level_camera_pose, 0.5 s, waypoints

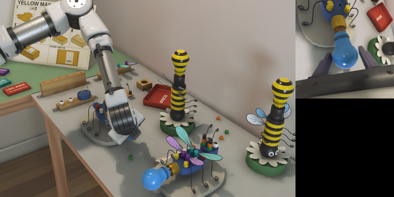R -56 670 917, 5 71 70, 67 -54 51, 68. Base. Camera 1493, 0 51 86, 100 0 0
R486668479505571570567446551068 B500500500

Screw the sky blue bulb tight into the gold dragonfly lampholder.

R486667480532528591526406520056 B499500500
